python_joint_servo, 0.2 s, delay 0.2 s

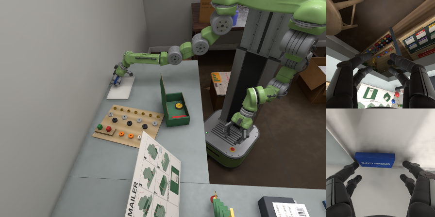R joints 49 39 14 43 15 -65 -75, 557 -754 34, 40 -51 -76, 73 68 -8, 100, tips 18 -58 147, 18 58 146, -18 57 147, -18 -57 147. L joints -5 -38 51 109 138 120 52, 430 175 42, 41 -1 -91, 2 100 0, 40, tips 19 28 146, 18 -28 146, -18 -28 147, -18 28 147. Torso joints 607. Base. Camera 1004 336 852, -43 -53 -73, -71 69 -8
right.servo_j([0.851, 0.685, 0.244, 0.742, 0.263, -1.130, -1.317])
right.gripper.move(0.100)
right.move_thumb(0.018, -0.058, 0.147)
right.move_index(0.018, 0.058, 0.146)
right.move_middle(-0.018, 0.057, 0.147)
right.move_ring(-0.018, -0.057, 0.147)
left.servo_j([-0.083, -0.665, 0.884, 1.894, 2.403, 2.090, 0.913])
left.gripper.move(0.040)
left.move_thumb(0.019, 0.028, 0.146)
left.move_index(0.018, -0.028, 0.146)
left.move_middle(-0.018, -0.028, 0.147)
left.move_ring(-0.018, 0.028, 0.147)
torso.move(0.607)
base.move(0.000, 0.000, 0.000)

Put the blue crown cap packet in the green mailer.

right.servo_j([0.846, 0.689, 0.238, 0.734, 0.255, -1.128, -1.313])
right.gripper.move(0.088)
right.move_thumb(0.018, -0.052, 0.146)
right.move_index(0.018, 0.052, 0.147)
right.move_middle(-0.018, 0.053, 0.147)
right.move_ring(-0.018, -0.052, 0.146)
left.servo_j([-0.085, -0.663, 0.886, 1.892, 2.400, 2.092, 0.913])
